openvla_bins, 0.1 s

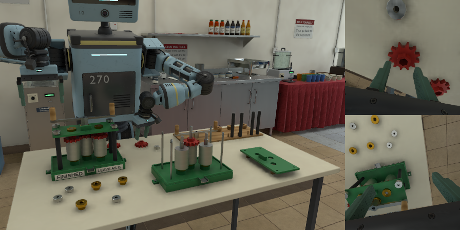R -447 -49 952, -1 96 27, -92 10 -38, 110. L -161 110 1424, -18 88 44, -73 17 -66, 44. Base. Camera 540, 1 -96 -27

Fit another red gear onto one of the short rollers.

128 128 128 128 128 128 255 128 134 129 128 128 128 101 128 128 128
